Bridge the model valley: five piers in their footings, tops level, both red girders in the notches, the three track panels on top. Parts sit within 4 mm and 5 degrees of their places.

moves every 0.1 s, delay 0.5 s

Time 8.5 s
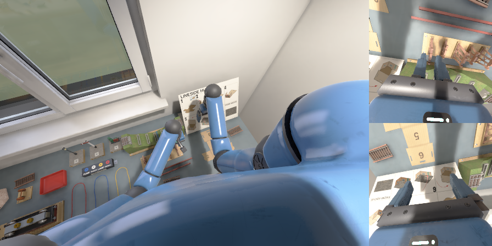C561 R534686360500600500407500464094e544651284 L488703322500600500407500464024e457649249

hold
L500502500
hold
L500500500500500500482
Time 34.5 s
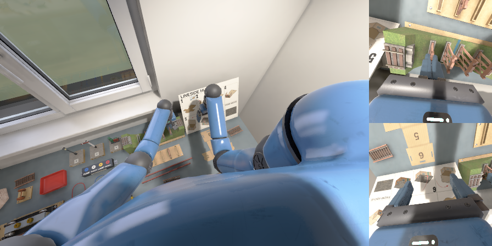C561 R534686360500600500407500464094e544651284 L476708355500600500408500462006e458635278

hold
hold
hold
hold
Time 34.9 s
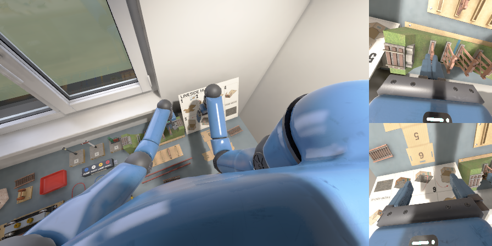C561 R534686360500600500407500464094e544651284 L476708355500600500408500462006e458634278

hold
L500500499
hold
L500499499
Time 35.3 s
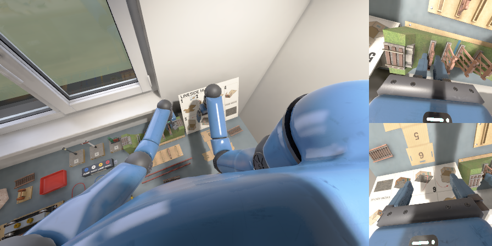C561 R534686359500600500407500464094e544651284 L476708355500600500408500460020e458634278

hold
hold
hold
hold
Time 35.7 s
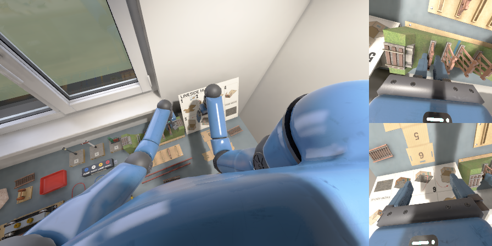C561 R534686360500600500407500464094e544651284 L476708355500600500408500460020e458635278

hold
L500489500
L500479497500501500504
L500481482
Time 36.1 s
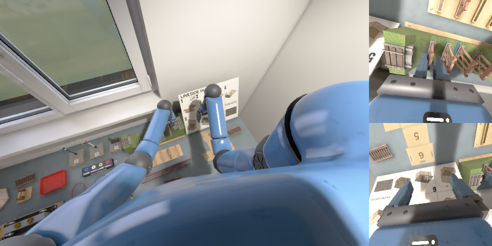C561 R534686360500600500407500464094e544651284 L476708354500600500408500460020e458635278

L501489466500501500500
L501499457500501500500
L500507454
L500512453499501500500
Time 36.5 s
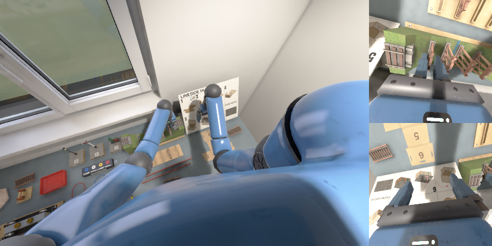C561 R534686359500600500407500464094e544651284 L476706354500600500408500460020e458635277

L501515455
L501520460500501500500
L501523466
L500521478
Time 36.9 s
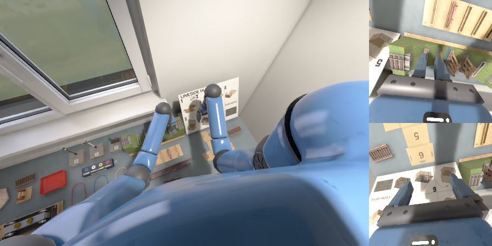C561 R534686359500600500407500464094e544651284 L476701342500600500408500462024e456643265

L500516490499501500500
L500509497
L500503499500500500500
L500500500
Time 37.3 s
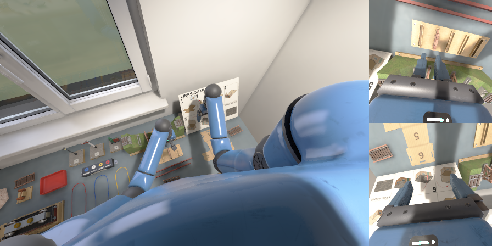C561 R534686360500600500407500464094e544651284 L476708323500600500407500463024e453650247

hold
hold
hold
L500508500500500500494
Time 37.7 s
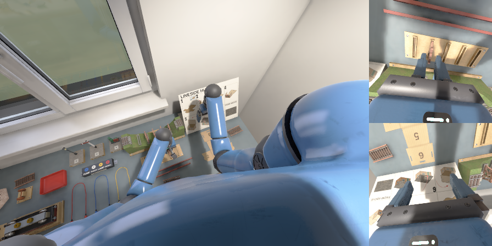C561 R534686360500600500407500464094e544651284 L476715317500600500407500464024e452652242

L500516500
L500517500
L500513500
L500507500
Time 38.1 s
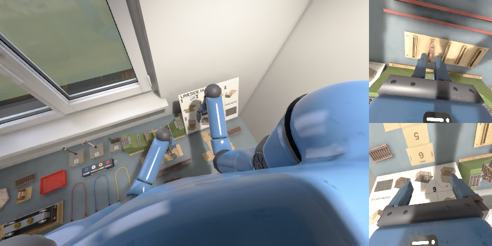C561 R534686360500600500407500464094e544651284 L476715317500600500407500464024e451652241

hold
hold
L500499500500500500482
hold
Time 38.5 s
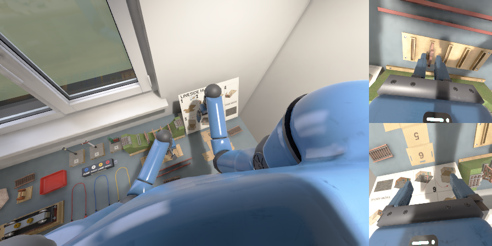C561 R534686359500600500407500464094e544651284 L476720317500600500407500464024e452652242

L500500500
hold
hold
hold
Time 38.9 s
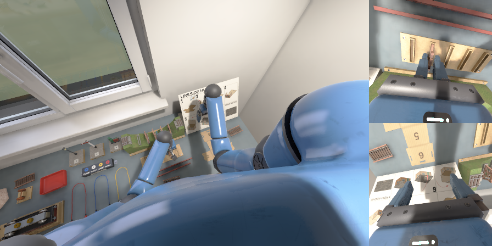C561 R534686360500600500407500464094e544651284 L476722317500600500407500464018e452652242

L500490500
L499479500
L494466502
L487458504
L477459508
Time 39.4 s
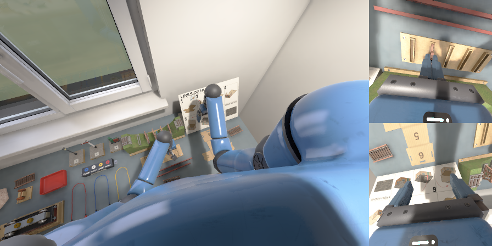C561 R534686360500600500407500464094e544651284 L476722317500600500407500464006e452652242

L467464512
L460471515
L456478517
L454484518
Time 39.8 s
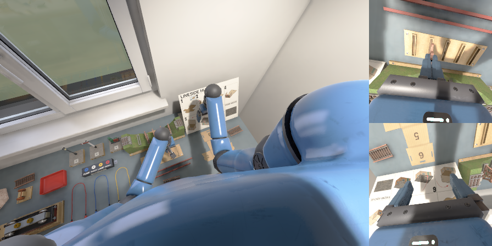C561 R534686360500600500407500464094e544651284 L474711318500600500407500464006e451652241

L453488518
L452493517
L452500517
L459515516
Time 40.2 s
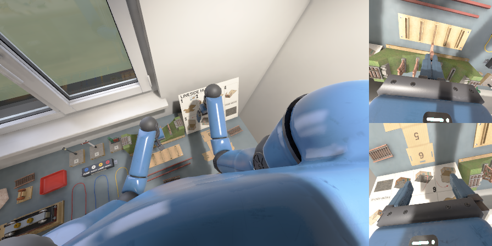C561 R534686360500600500407500464094e544651284 L460696323501600500407500464006e449651245

L468527512
L482527506
L494521502
L500511500
